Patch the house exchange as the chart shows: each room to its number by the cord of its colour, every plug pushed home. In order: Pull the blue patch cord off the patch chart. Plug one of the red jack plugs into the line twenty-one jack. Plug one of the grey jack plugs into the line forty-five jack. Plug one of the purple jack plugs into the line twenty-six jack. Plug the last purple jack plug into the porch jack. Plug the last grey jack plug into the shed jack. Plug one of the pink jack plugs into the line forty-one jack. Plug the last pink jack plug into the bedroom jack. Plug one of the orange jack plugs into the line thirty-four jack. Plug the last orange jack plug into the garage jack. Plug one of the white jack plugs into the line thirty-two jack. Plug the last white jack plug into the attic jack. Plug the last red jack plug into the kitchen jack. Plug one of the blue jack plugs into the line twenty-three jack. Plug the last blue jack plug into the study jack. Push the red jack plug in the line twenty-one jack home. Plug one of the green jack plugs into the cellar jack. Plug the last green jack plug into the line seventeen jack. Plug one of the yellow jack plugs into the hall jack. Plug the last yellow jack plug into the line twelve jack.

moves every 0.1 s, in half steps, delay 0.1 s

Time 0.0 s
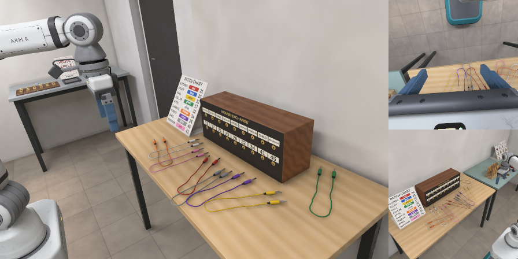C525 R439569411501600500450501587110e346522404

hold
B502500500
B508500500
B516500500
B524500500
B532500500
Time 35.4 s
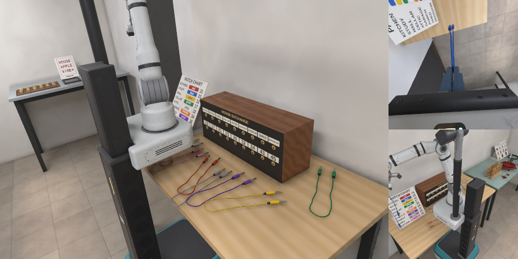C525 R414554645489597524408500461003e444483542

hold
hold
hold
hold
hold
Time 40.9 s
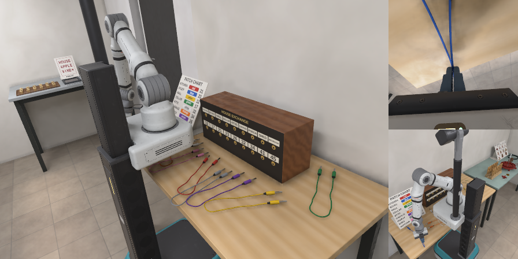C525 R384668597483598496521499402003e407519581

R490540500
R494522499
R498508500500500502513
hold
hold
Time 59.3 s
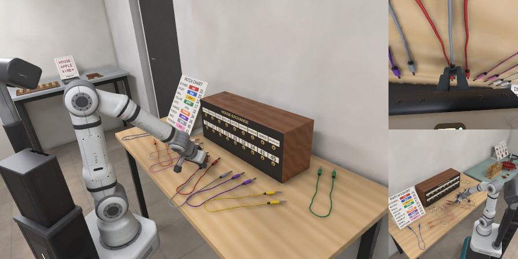C525 R492668499531582548416500555012e410559443

R498526500
R500510500498500500510
R500500500500500498507
hold
R500500500500500500500
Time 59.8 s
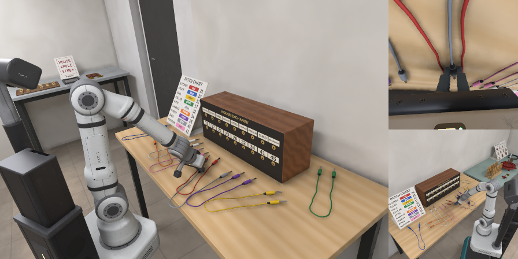C525 R492673499531582549416500553018e412559444

hold
R500500500
hold
hold
hold
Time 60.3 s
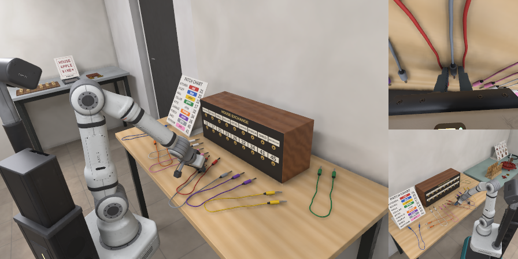C525 R492672499531582548416500553019e413559444

hold
hold
R497480497
R498462499500502500505
R519454512500506500500
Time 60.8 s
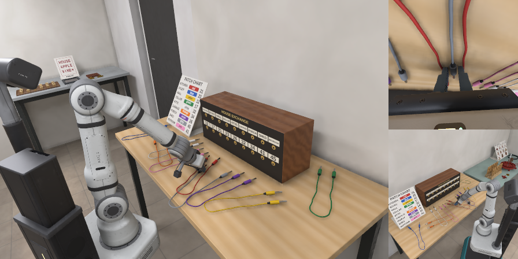C525 R492670499531582548416500554019e409559443

R547460532500512500500
R562472545499514502500
R563480547500516500500
R552488537500512500500
R535494527500508500500
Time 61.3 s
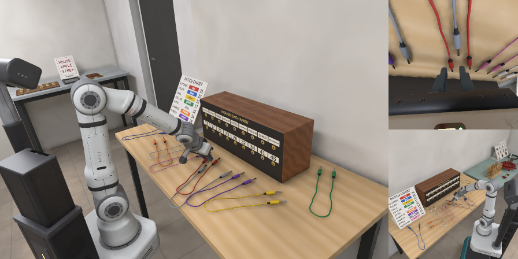C525 R504662508536582545422500563024e416559447

R517496512
hold
hold
hold
R501512504500498500500
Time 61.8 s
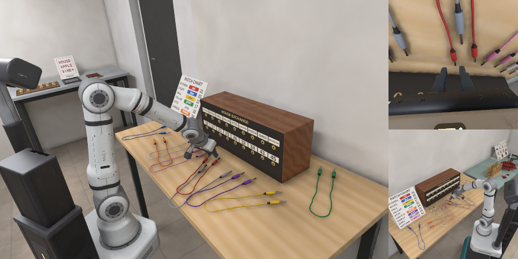C525 R507661511537582544423500564024e418560448

R504524509500494500500
R505538511502492500500
R505544511501492498500
R501540506
R501530504500498500500
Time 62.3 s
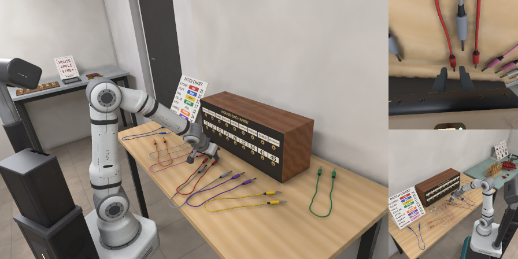C525 R508668513535582546420500561024e424561451

R500516500
R502506500
R500502500
hold
hold
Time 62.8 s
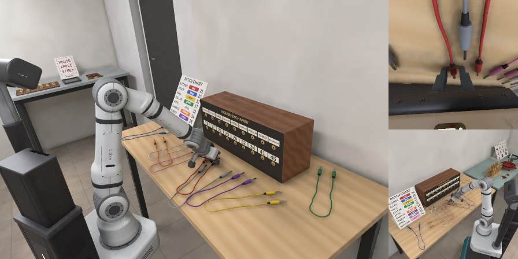C525 R508673513535582546420500560024e427561453

R500498500500500500476
hold
hold
R500500500
hold
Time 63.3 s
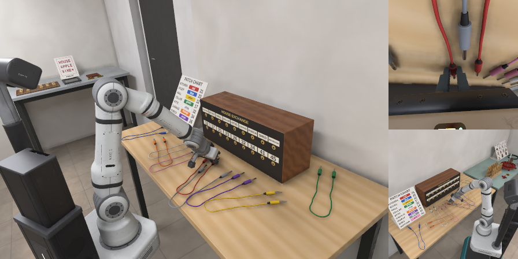C525 R508673513535582546420500560013e427561453

hold
R500480500
R498456500
R492432508500502500500
R485424522498506500500
R473428541498510500500
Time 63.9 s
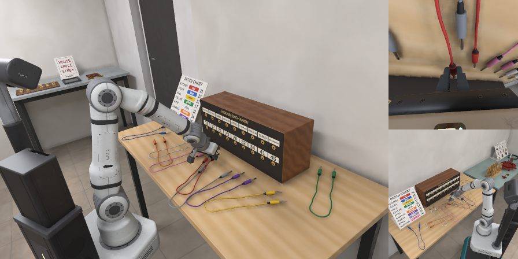C525 R507663514535582546421500561012e419560449

R462440556498516500500
R455450568500520500500
R457460572500524500500
R475480559500528502500
R502500543500532502500
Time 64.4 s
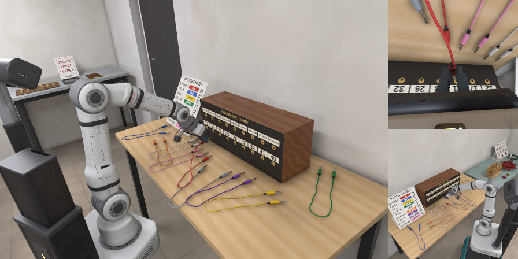C525 R497649530542582539431501573012e413559448

R531522534500530500500
R549532532500522500500
R548532530
R538522520
R519510510501500498500
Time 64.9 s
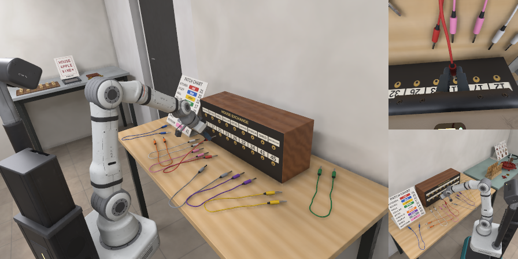C525 R505655539547583531445500584012e423562460

hold
hold
hold
R500500500
hold
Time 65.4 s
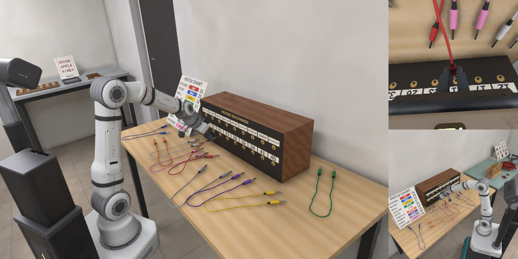C525 R506656540548582531445500584012e424562460

R504498507
R505498513
R507500513
R508500506
R512498507
R515498511
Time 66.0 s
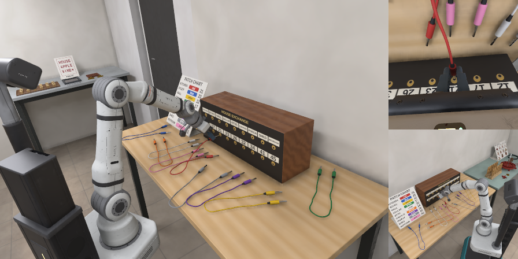C525 R508656542548582531445500584012e426563463

R520500514
R524500515502500500500
R524500515
R526500516
R526498516
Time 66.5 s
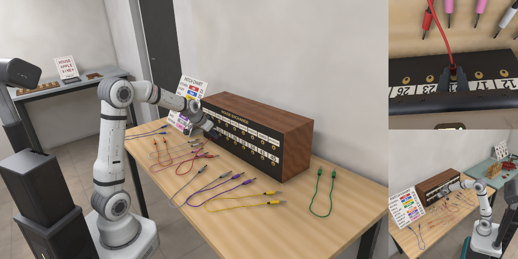C525 R513656545548582531446500584012e429564466

R529500518
R520500514
R513500509
R507500504
R500500502
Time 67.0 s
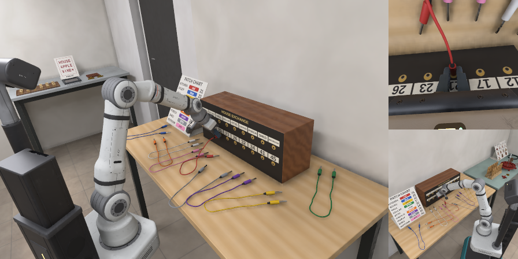C525 R515656547547583530446500584012e431565467

R500500500
hold
hold
R500500500500500500512
hold
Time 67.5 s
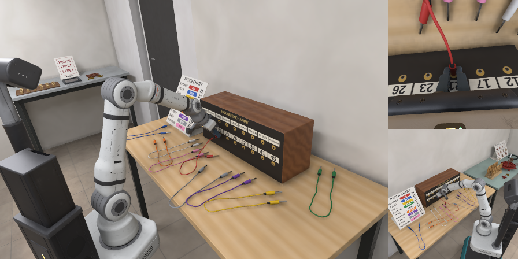C525 R515656547548582531446500584012e430565467

hold
hold
R493492496
R483480490
R471464482
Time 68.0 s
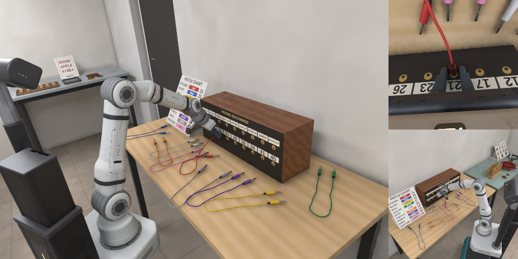C525 R514655546548582531446500584024e430565466

R459456475
R452454462
R450458444498500500500
R465476424497500503500
R491500410497498505500
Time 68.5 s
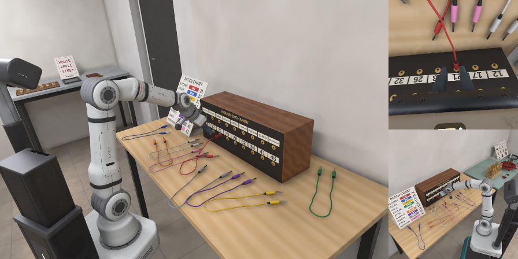C525 R503644534548582531446500584024e416560452

R512520403497498507500
R520526403496500507500
R520526401496500507500
R520526401495498505500
R520526401497498505500
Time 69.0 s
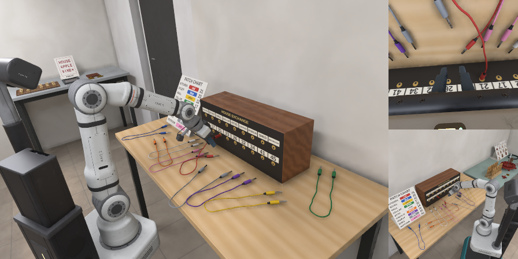C525 R508650508543586529445500583024e412559445

R518526403497500505500
R519530409495500505500
R520536421495498505500
R520540444
R516540474
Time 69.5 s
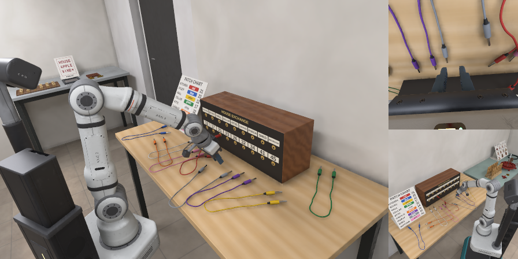C525 R513658486539588527444500583024e414559444

R509528494
R502516500
R500502500
hold
hold
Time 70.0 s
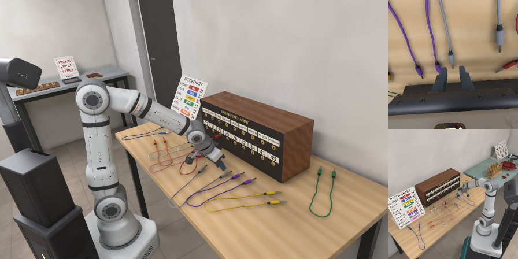C525 R514662486539588527444500583024e417559445

hold
R504512501
R509526502
R511540504
R511542502
R506538501
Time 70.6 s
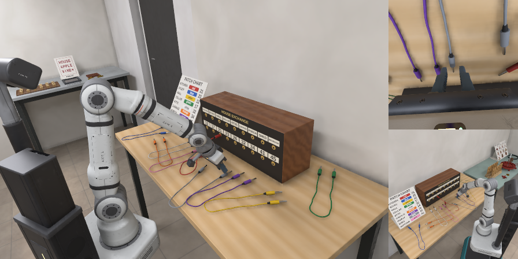C525 R516668486539588527444500583024e423560447

R502528500
R500516500
hold
R500502500
R500500500500500502476
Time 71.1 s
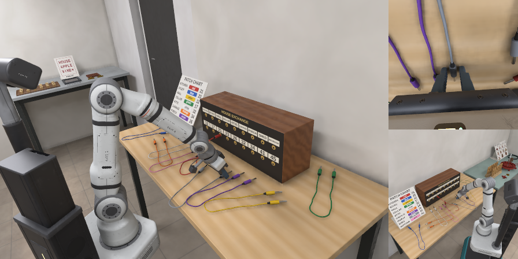C525 R517673486539588527444500583024e426561448

hold
hold
hold
hold
hold
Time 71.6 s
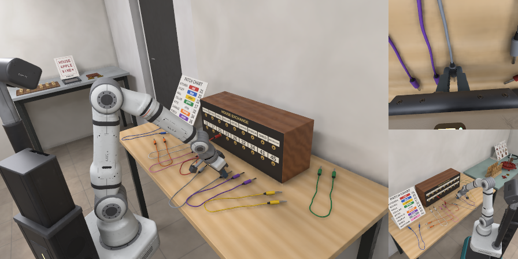C525 R517673486538588527444500583013e426561448

hold
hold
R500480500498500499500
R500458500
R503434497
R512422491
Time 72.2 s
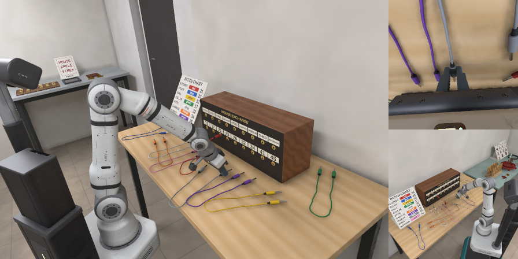C525 R516669486539588526444501583012e423560447

R531428474
R553442456
R572466442
R579482434500502500500
R581492433
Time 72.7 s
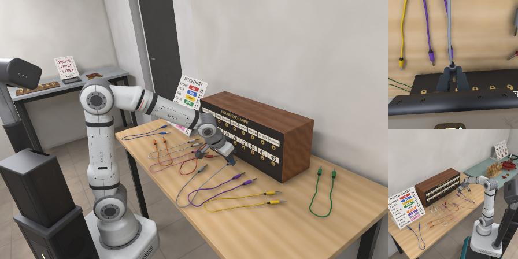C525 R529653476539589526444500583012e425560445

R583496441
R583508462500502498500
R576520484
R559522505
R540518511
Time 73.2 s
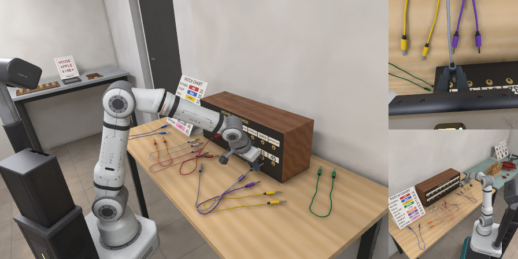C525 R548654466539589525445500583012e440564444

R519510510
hold
hold
hold
hold
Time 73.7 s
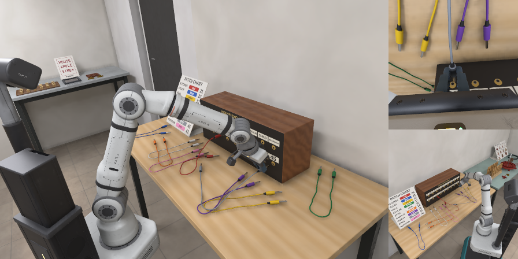C525 R553657468540588525445501583012e445566445

R508498498
R514496497502502501500
R514498499
R509498502
R512498505
R515498511
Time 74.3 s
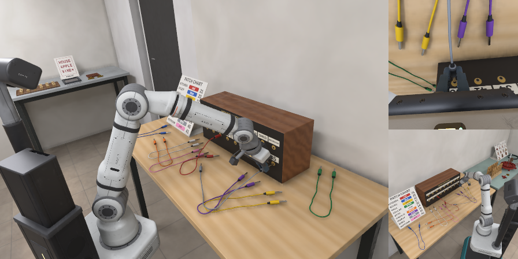C525 R556656468539588526446499584012e447567445

R520500514
R524500515
R524500515
R529500518
R526500516
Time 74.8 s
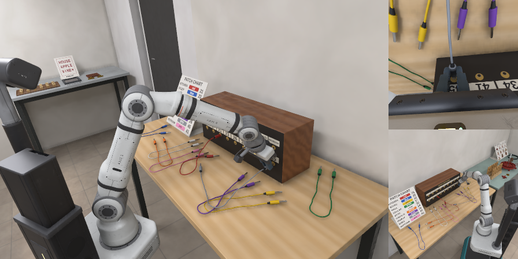C525 R560656471538589525446499584012e452570447

R529500518
hold
hold
R510500506
R502500501
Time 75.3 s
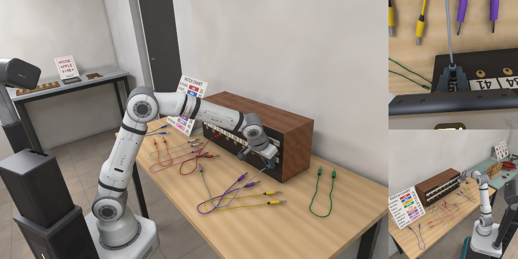C525 R562656473537589525446499584012e454570447

hold
hold
R502500501500500500512
hold
hold
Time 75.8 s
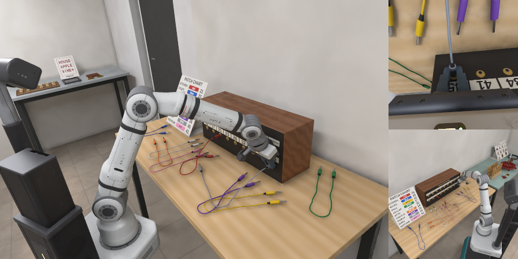C525 R562656473539589525446499584012e453570447

hold
hold
hold
R498498499
R488486493500500498500
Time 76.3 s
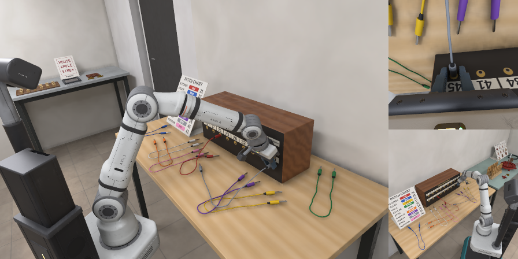C525 R562656473539589526446499584024e453570447

R476472485
R461456476
R448452471
R429460480501494498500
R417476497503486495500
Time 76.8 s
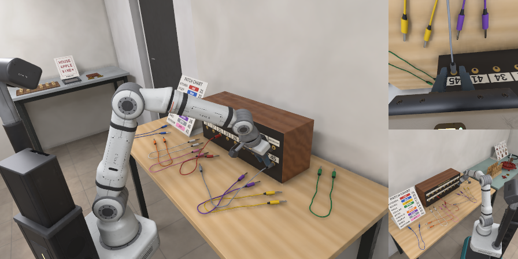C525 R551647467540588526445500583024e440564444

R416506526506480490500
R423532547509476487500
R443558553510476489500
R463568542506482492500
R484562526503490497500
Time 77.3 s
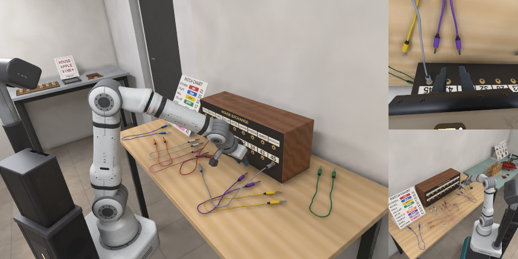C525 R534656476541582539430501572024e429561444

R495544514
R501524504
R500508502
hold
hold
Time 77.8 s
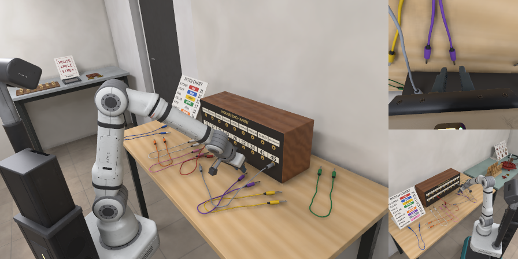C525 R533662478541582540429501571024e432562445

R500512502502498500500
R503526503502496500500
R503538503500494502500
R503542503500494500500
R500538502
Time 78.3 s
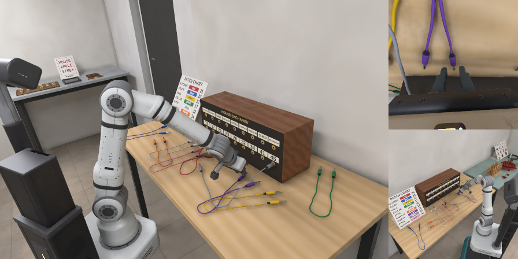C525 R534669479539582542427500568024e437563445

R500528502
R500514500
R500506500
R500502500
hold
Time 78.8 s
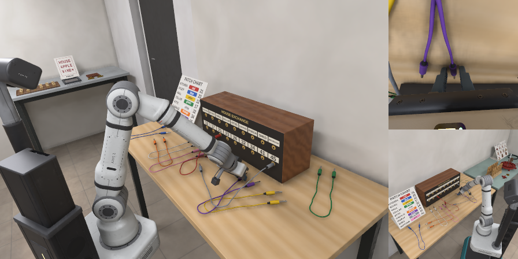C525 R534673479539582542426500568024e440564446

R500500500500500500476
hold
hold
hold
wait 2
R500480500
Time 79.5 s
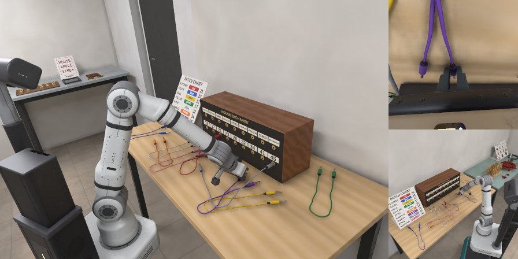C525 R534673479539582542426500568012e440564446

R498458500
R495434503
R493422512500502502500
R479428534499508502500
R464442558498514500500
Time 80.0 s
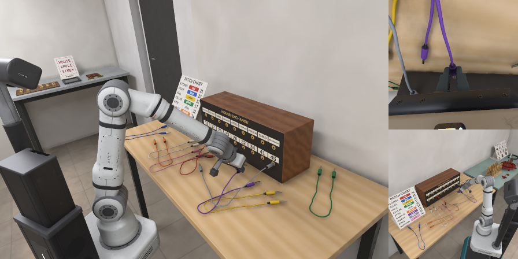C525 R533659481539582542427500569012e429561445

R452464575500518500500
R448482582500518502500
R447492587500518502500
R453494587500520500500
R476504582500518500500
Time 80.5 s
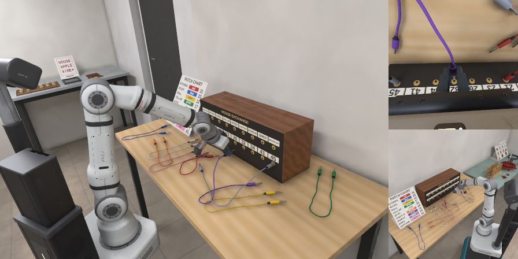C525 R520652501545582535439500579012e418559447

R503518571500512502500
R523524552500506502500
R524520531
R515510513
hold
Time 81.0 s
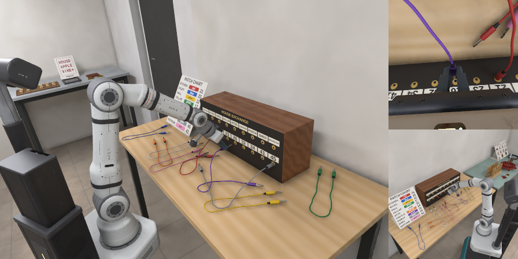C525 R521656515548582531445500583012e425561453

hold
hold
R505498505501502498500
R511494510
R511496510501502498500
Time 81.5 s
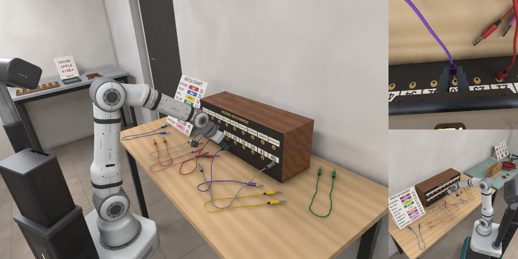C525 R522656516549581532446500584012e426561454

R510498506
R512498505
R517498510
R522500513
R524500515
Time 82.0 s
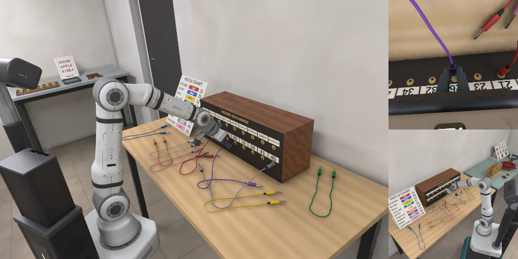C525 R526655519549581532446500584013e429562456

R524500513
R528500516
R528498516
R528498516
R521498511
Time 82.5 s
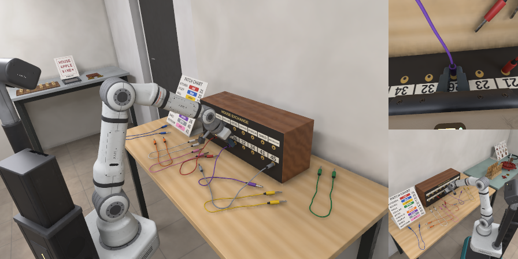C525 R531656522548582531446500584013e433564459

hold
R507498503
R500498498
hold
hold
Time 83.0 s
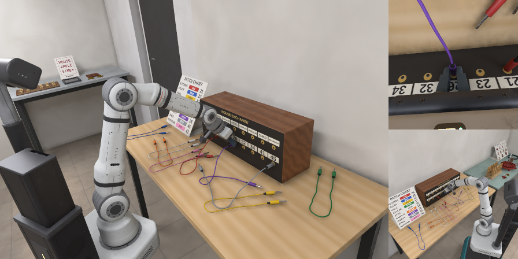C525 R531656522549581532446500584012e433563458

R500498498500500500512
hold
hold
hold
R498498499
